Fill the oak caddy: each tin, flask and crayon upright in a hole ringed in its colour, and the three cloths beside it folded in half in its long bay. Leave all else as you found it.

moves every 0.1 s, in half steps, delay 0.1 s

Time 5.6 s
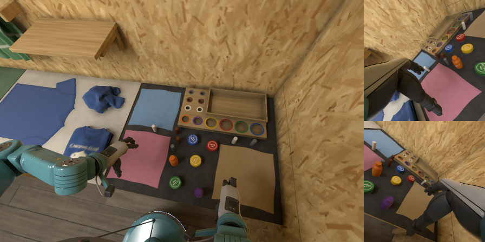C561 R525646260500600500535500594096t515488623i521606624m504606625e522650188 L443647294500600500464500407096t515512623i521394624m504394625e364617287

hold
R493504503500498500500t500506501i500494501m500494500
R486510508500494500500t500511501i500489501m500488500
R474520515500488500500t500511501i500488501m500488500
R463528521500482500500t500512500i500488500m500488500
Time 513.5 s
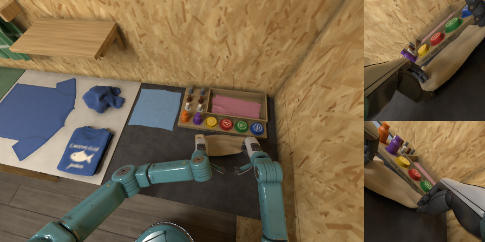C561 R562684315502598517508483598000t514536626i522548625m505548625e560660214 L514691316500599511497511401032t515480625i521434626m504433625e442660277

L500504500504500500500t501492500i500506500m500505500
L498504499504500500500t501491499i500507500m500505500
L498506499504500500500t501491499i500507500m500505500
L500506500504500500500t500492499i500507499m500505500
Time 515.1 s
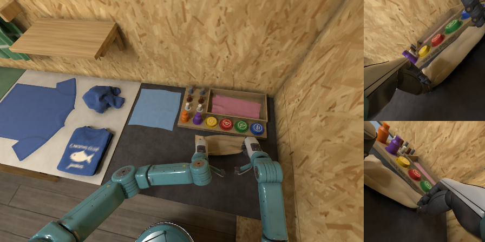C561 R562684315502598517508482598000t514536626i522548625m505548625e560660214 L514691316500599516497516401000t515465626i522452625m504452626e441661277

Lt504465485i497518491
hold
hold
hold
R499500502 L499496502
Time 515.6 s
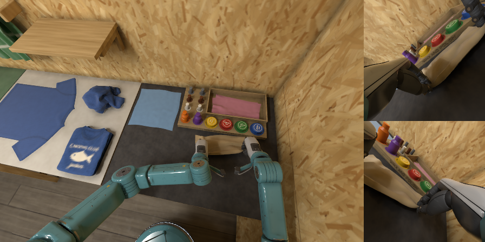C561 R562684315502598517508482598000t514536626i522548625m505548625e560660214 L514691316500599516497516401000t515465626i521451625m506452626e441661277

R499498502 L499484502
R499494502500502500500 L501474503
R500488500 L502468504503502499500e501482513
R502484501503502499500 L504464505504506500500
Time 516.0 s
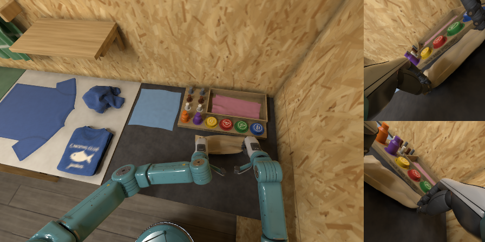C561 R562682315502598517509482598000t514536626i522548625m505548625e560660214 L514686316500599516496516401000t515464626i521451625m506452626e441659279

R502480504504504500500 L502464508504508500500
R502478504504504500500 L502462508506508499500
R502476504504504500500 L504462509506508499500
R503474502504504500500 L503464511506508499500
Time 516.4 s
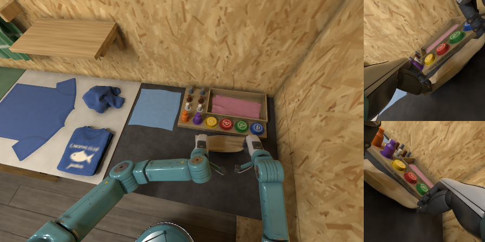C561 R562678316503598521511479597000t514536626i522548625m505548625e561659215 L515678318502598520490520403000t515464626i521451625m506452626e441655281

R505470503504506500500 L504464512506508499500
R504468505506508499500 L504464512506510499500
R504464505506508499500 L506462513506510499500
R506462506506508499500 L506462513506510499500
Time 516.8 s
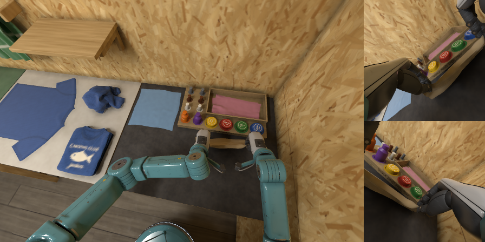C561 R563671317504597524516476596000t514536626i522548625m505548625e561658216 L516670321504597524484524404000t515464626i521451625m506452626e440652283

R506460506506508499500 L506462513506510499500
R506460506506510499500 L506462513507510497500
R506460506506510499500 L506462513507508497500e494478513
R506462506506508499500 L506462513506508499500
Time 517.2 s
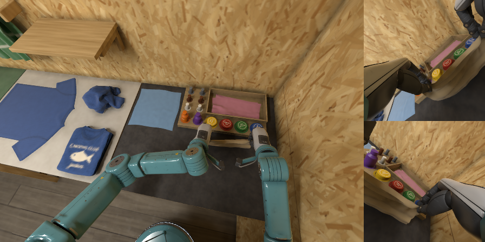C561 R565662319507596528522472593000t514536626i522548625m505548625e561655218 L517662324507596528478529407000t515464626i521451625m506452626e439648286

R506462506507508497500 L506462513506510499500
R504464505507510497500 L506464513506510499500
R504464505506510499500e503484507 L506462513506508499500
R504462505506510499500 L506462513507508497500
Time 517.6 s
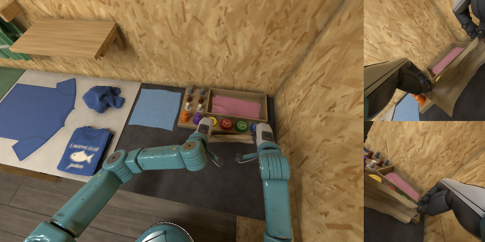C561 R566654320510594531528467590000t514536626i522548625m505548625e561652220 L519654327510595531472533410000t515464626i521451625m506452626e439644288

R507462504506510499500 L507462511507508497500
R504464505506510499500 L507464511506508499500
R505464503507508497500 L505466510506508499500
R502478501504506498500 L503478507
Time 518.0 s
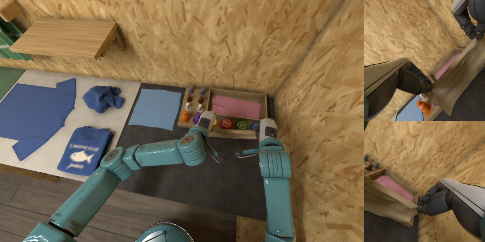C561 R567646321513593535534463586000t514536626i522548625m505548625e561649222 L520646330513593535467537413000t515464626i521451625m506452626e439641289

L501492503
hold
R502500501
hold
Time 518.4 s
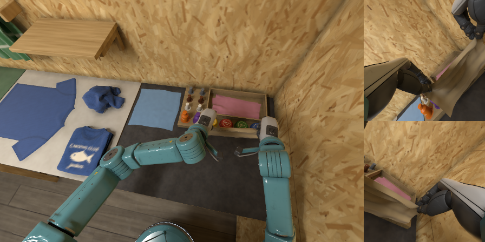C561 R567645321514593535535462586000t514536626i522548625m505548625e560649222 L520645330513593535467537413000t515464626i521451625m506452626e439640289

hold
hold
hold
hold
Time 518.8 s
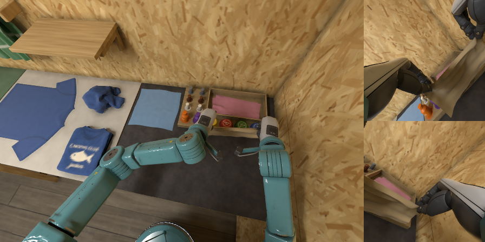C561 R567645321514593535535462586000t514536626i522548625m505548625e560648222 L520645330513593535467537413000t515464626i521451625m506452626e439640289

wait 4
B502500500
B511501500
B525503500
B538505500
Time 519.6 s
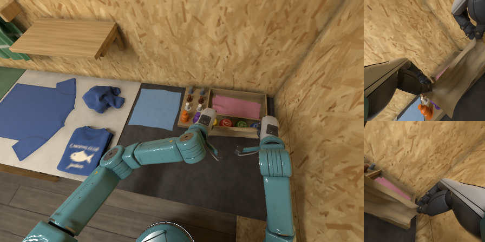C561 R568645323514593535535462586000t514536626i522548625m505548625e562648227 L521645332514593535467538414000t515464626i521451625m506452625e440640294

B548506501
B555506501
B556506500
B553506500
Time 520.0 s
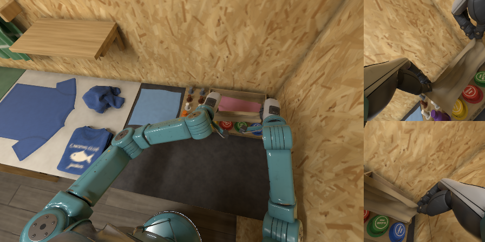C561 R575645342514593535535462586000t514536626i522548625m505548625e568649243 L528645351513593535467538413000t515464626i521451625m506452625e446640310

B545505500
B534504500
B520502500
hold
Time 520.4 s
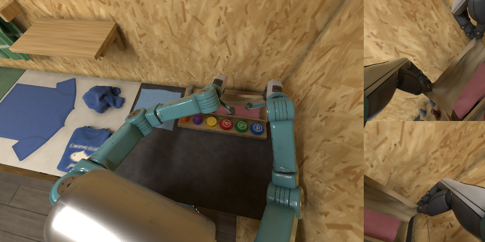C561 R582646362514593535535463586000t514536626i522548625m505548625e575648263 L535646371513593535467537413000t515464626i521451625m506452626e453640330

hold
hold
hold
hold
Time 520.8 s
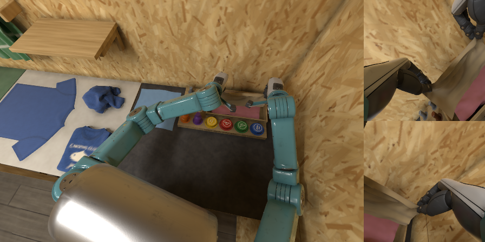C561 R583645363514593535535462586000t514536626i522548625m505548625e576648264 L536645372513593535467538413000t515464626i521451625m506452625e454640331

hold
hold
hold
hold
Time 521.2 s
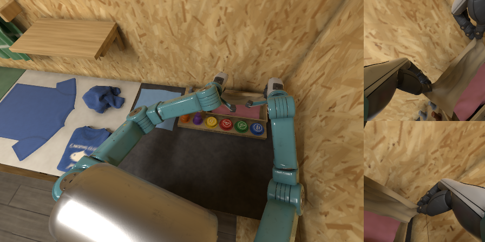C561 R583645363514593535535462586000t514536626i522548625m505548625e576648264 L536645372513593535467537413000t515464626i521451625m506452625e454640331

hold
hold
hold
hold
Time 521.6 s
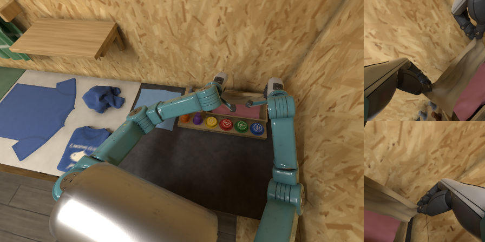C561 R583645363514593535535462586000t514536626i522548625m505548625e576648264 L536645372513593535467537413000t515464626i521451625m506452625e454640331

hold
hold
hold
hold
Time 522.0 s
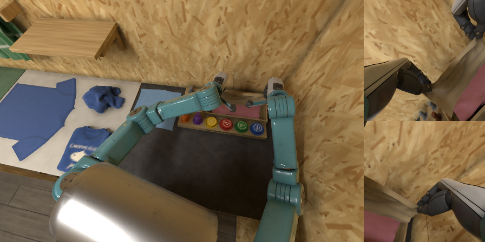C561 R583645363514593535535462586000t514536626i522548625m505548625e576648264 L536645372513593535467537413000t515464626i521451625m506452625e454640331

hold
hold
hold
hold
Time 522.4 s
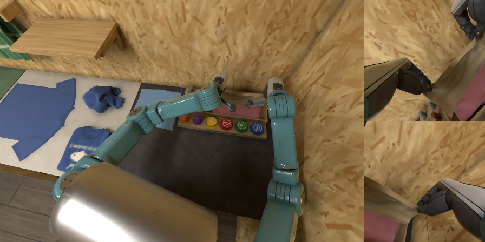C561 R583645363514593535535462586000t514536626i522548625m505548625e576648264 L536645372513593535467537413000t515464626i521451625m506452625e454640331

hold
hold
hold
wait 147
R507502523503500499500 L507502523503500499500
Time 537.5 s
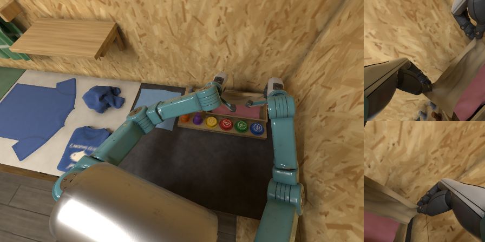C561 R583645363514593535535462586000t514536626i522548625m505548625e576648264 L536645372513593535467537413000t515464626i521451625m506452625e454640331

R511504547504500498500 L511504547506502499500
R513506555507500497500 L513506555507502497500
R512508552507500497500 L512506552
R512508548507500497500 L512506548505502496500
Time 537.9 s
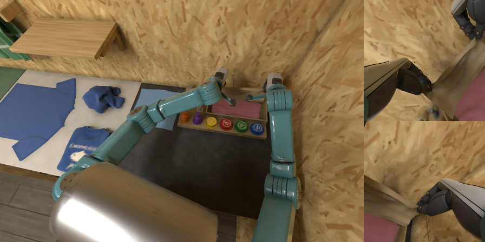C561 R585647374515591538534459585000t514537626i522548625m505548625e572644269 L538646382515591538467541415000t515464626i521451625m506452625e455639331

R511508542507500497500 L510508544507502497500
R510510537507500497500 L509508539507502497500
R509510531 L510508532507500497500
R507512526506500499500 L508510529507500497500
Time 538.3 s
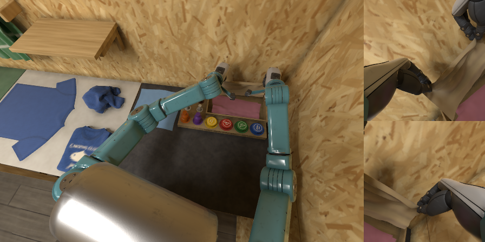C561 R587649382517590541533456583000t514537626i522548625m505548625e568640273 L541648391517589542467545417000t515464626i521451625m506452625e457638331

R507512523507500497500 L506512525
R505514522507500497500 L505514522504500498500
R504516519 L506514520506500499500
R504520517504500498500 L504518519506500499500
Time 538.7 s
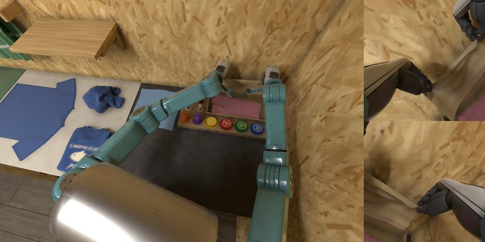C561 R589651387518588545533452581000t514537626i522548625m505548625e566639275 L542651396518588545467548419000t515464626i521451625m506452625e458638330

R505520515506500499500 L504518517504500498500
R503522511506500499500 L503520511504500498500
R503520507504500498500 L502518508504500498500
R501514503 L501512506
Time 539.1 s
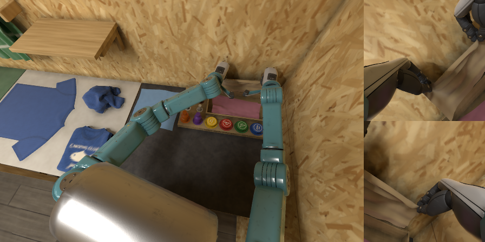C561 R589656389519586547532449580000t514537626i522548625m505548625e564639276 L542655399519586547468551420000t515464626i521451625m506452625e459640329

L502504501503500499500
hold
hold
hold
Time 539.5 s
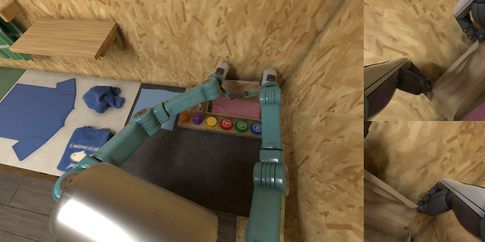C561 R589656389519586548532449580000t514537626i522548625m505548625e564639276 L543655399519586548468552420000t514464626i521451625m506452625e459640329

hold
hold
R501500498 L498498499
hold
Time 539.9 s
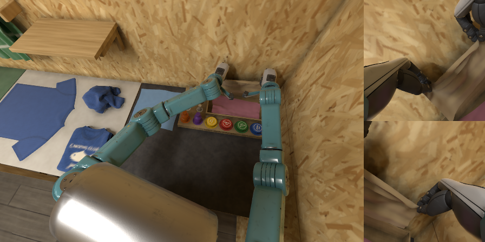C561 R589656389519586548532449580000t514537626i522548625m505548625e564640276 L543655399519586548468552420000t515464626i521451625m506452625e459640329

R501500498
hold
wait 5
R499502497 L499504497
R498504492 L499508497
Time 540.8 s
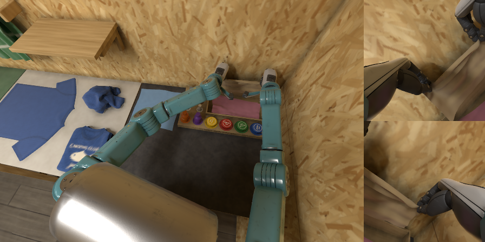C561 R589657389519586548532449580000t514537626i522548625m505548625e564640276 L543655399519586548468552420000t515464626i521451625m506452625e458640329

R499506490 L499512497497500501500
R498508492499500502500 L500514496
R498512492 L499514494
R498512492497500501500 L497512493499500502500e493502503
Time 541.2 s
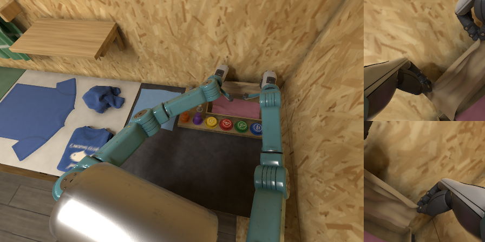C561 R589658387519586547532449580000t514537626i522548625m505548625e565643274 L542658398519586547468551420000t515464626i521451625m506452625e458642329

R499516490 L498512492497502501500
R497518489497502501500 L499510487497502501500
R499522487496502502500 L496514483494502501500
R496520488493502503500 L495512482493502503500
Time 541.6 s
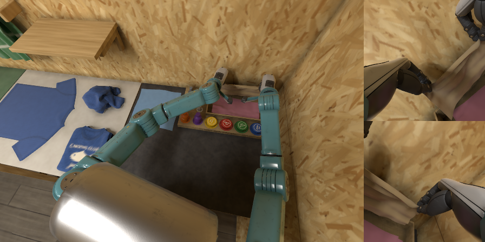C561 R589662385519587545533451581000t514537626i522548625m505548625e566646272 L542661395518588545467548419000t515464626i521451625m506452625e456643329

R497522486493502503500 L496514481493502503500
R495520485494502501500 L497516482496502502500
R497522482494502501500 L497520482493502503500
R497522482493502503500 L497520479493502503500
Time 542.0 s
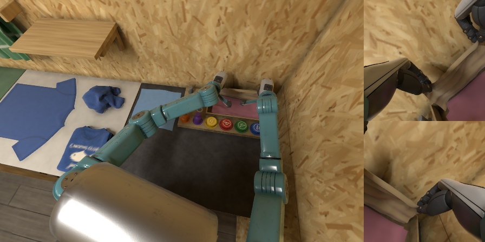C561 R588667381518590541535455582000t514537626i522548625m505548625e567650270 L541664391517590541465544418000t515464626i521451625m506452625e455645329

R499520483493502503500 L495522478493502503500
R497520482493502503500 L495522478493502503500
R496522481493502503500 L496522481493502503500
R496520481493502503500 L496522481493502503500
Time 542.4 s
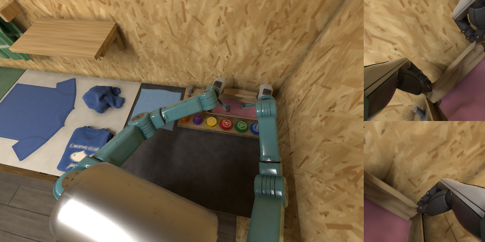C561 R587671378517591537537460584000t514537626i522548625m505548625e567652269 L540668387516592537463540416000t515464626i521451625m506452625e454647328

R497520482493502503500 L496524481493502503500
R497520482493502503500 L497522479493502503500
R496520483495502504500 L497520482493502503500
R496520483495504504500 L497520482493502503500
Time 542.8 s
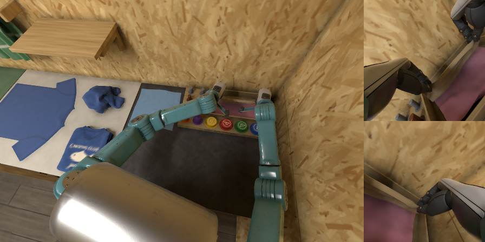C561 R586676373515594532539465585000t514537626i522548625m505548625e568656266 L539674382515594532461535415000t515464626i521451625m506452625e452651328

R498518485493504503500 L497520482493502503500
R496518483493502503500 L497520482495502504500
R496518483493502503500 L496520483495502504500
R498518485493502503500e506506490 L496520483494502501500e492504502
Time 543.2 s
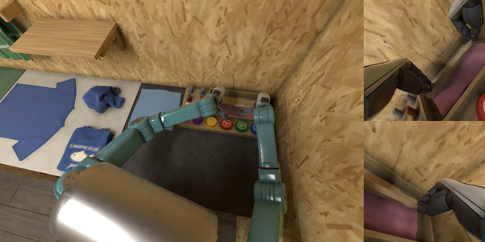C561 R586679370513595528542469585000t514537626i522548625m505548625e568658264 L539677379513595528459531414000t515464626i521451625m506452625e452652327

R498518485494504501500e506506490 L496520483494504501500
R498518485493504503500 L498520485493504503500
R496518483493504503500 L498520485493502503500
R498516485495504504500 L497518486493502503500
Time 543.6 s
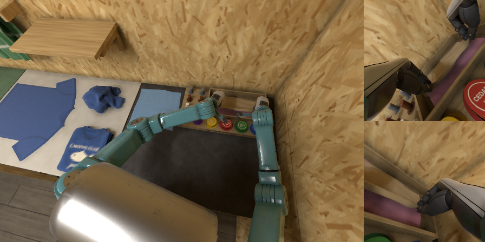C561 R585684366512597523545474586000t514537626i522548625m505548625e569660262 L538682375512597523456526414000t515464626i521451625m506452625e450654327

R497516486495504504500 L497520486495502504500
R497514486496502502500 L497520486496502502500
R496510491497502501500 L499512490497502501500
hold
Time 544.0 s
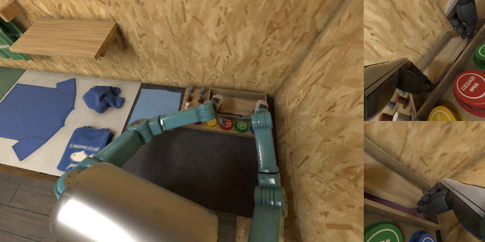C561 R584687363511597520547477585000t514537626i522548625m505548625e569661261 L537686372511597520455523414000t515464626i521451625m506452625e450656326

hold
hold
R502500501t504529487i497484492m500493495 L500500500499500502500t504469487i498516492m499508495
R502500501497500501500t503515494i499496498m499502498 Lt502484493i499504497m499499498
R501502503t501499498i499511500m499511500 L501500503497500501500t501500498i500490500m499486501
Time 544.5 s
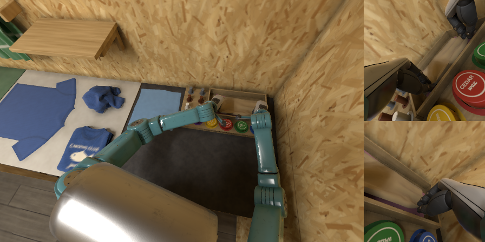C561 R584687363511597520547477585000t514537625i522548625m505549625e568661261 L537686372510598520454522414000t514464626i521451625m506452625e450655326

R500502504499500502500t501492499i500515500m499511500 L501502506t501507499i500486500m499488500
R500502504499500502500t502489500i499514499m500513500 L501502506497500501500t501510500i500485500m499486500
R501500503497500501500i499510500m500508500 L501500503t500508500i500491500m499493499
R502500504497500501500t500497500i500503500m500504500 L501498503499500502500t500503500i500497500m500496500
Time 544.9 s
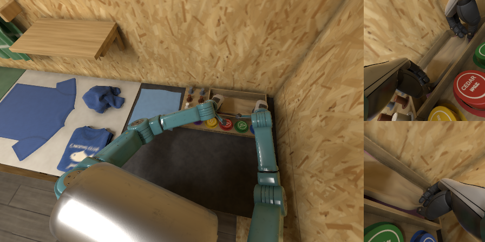C561 R584687364510598518547479586018t515530624i521563625m504563625e568660263 L537686373510598518454520413018t515470624i521436625m504437625e451655326

L501500503499500502500i500501500
R501498503499500502500 L501500503
R501500503t500501500 L501500503t500499500m500501500
R501498503
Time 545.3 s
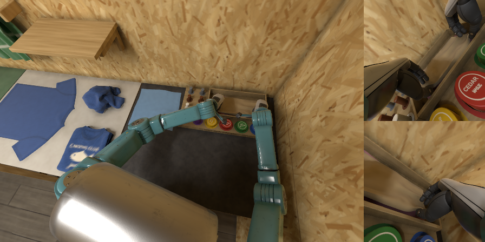C561 R585687364509598517548481586021t515529624i521565625m504565625e568659264 L538686373509598517454519413021t515471624i521436625m504435625e451654326

R500498500 L500498500
R500494500 L500494500
R500492500 L500492500
R500486500 L500488500
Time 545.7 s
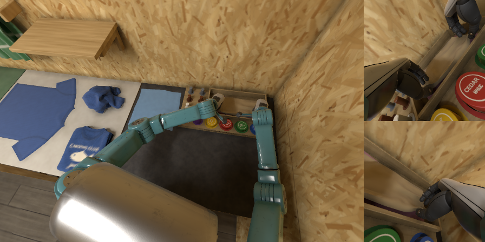C561 R585686364509598517548481586020t515529624i521565625m504565625e568659264 L538686373509598517454519413020t515471624i521436625m504436625e451654326

R500482500500498500500 L500482500
R500476500 L499474502500498500500
R499472502 L499470502
R499468502500498500500 L500468500
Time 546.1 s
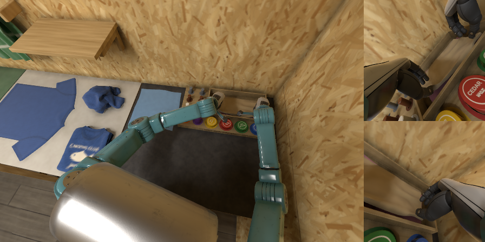C561 R585683364509598517547481586020t515529624i521565625m504565625e568657264 L537682373509598517455519413020t515471624i521436625m504436625e451653327

R499468502 L500470500500498500500
R500470500500498500500 L500470500
R498470499500498500500 L500470500500498500500
R498470499500498500500 L498472499500498500500
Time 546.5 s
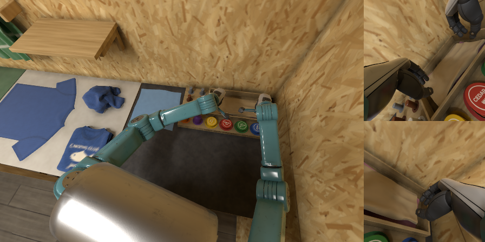C561 R584675365509598517545481587020t515529624i521565625m504565625e569654266 L537675373509598517456520412020t515471624i521436625m504436625e453649328

R498470499500498500500 L497472498500498500500
R498470499 L497470498500498500500
R498470499501498498500 L497470498500496500500
R496470500503496499500 L498472496
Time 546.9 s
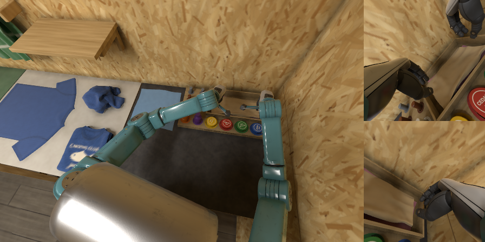C561 R584669364509598517544480587020t515529624i521565625m504565625e570652267 L537668373509598518457520412020t515470624i521436625m504436625e453647329

R496472500 L498472496503498499500
R498482499 L497482498
hold
hold
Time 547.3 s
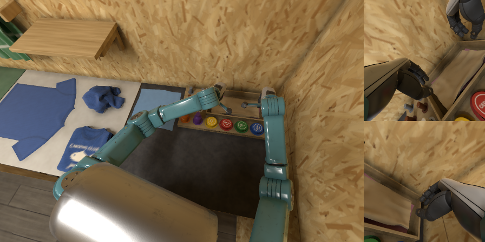C561 R583664364509598519543479588020t515529624i521565625m504565625e571651267 L536664373509598519459521411020t515470624i521436625m504436625e453646329

hold
hold
B499501501
B497508508
B494520520
